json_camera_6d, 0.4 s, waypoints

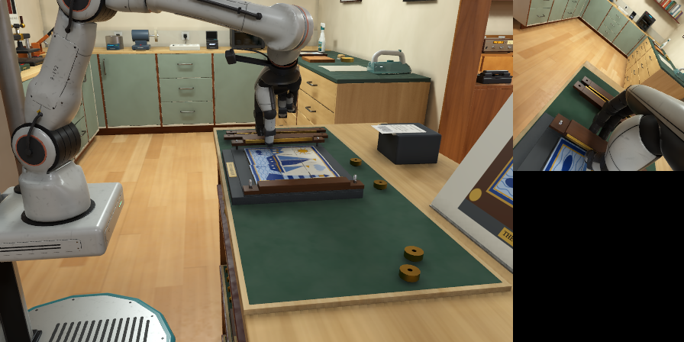R 28 -88 1029, 1 93 36, -11 -36 93, 26, tips 21 43 176, 34 90 177, 9 91 177, -14 61 79, -31 60 72. Base. Camera 346, 1 -93 -36
{"arm": {"position": [0.028, -0.088, 1.029], "rotation": [-0.994, 0.048, -0.095, -0.106, -0.357, 0.928], "gripper": 0.026, "thumb": [0.021, 0.043, 0.176], "index": [0.034, 0.090, 0.177], "middle": [0.009, 0.091, 0.177], "ring": [-0.014, 0.061, 0.079], "little": [-0.031, 0.060, 0.072]}, "base": [0.000, 0.000, 0.000]}

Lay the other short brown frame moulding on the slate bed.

{"arm": {"position": [0.027, -0.079, 1.033], "rotation": [-0.995, 0.045, -0.091, -0.101, -0.356, 0.929], "gripper": 0.012, "thumb": [0.021, 0.046, 0.175], "index": [0.033, 0.089, 0.177], "middle": [0.009, 0.090, 0.177], "ring": [-0.014, 0.061, 0.079], "little": [-0.031, 0.060, 0.072]}, "base": [0.000, 0.000, 0.000]}
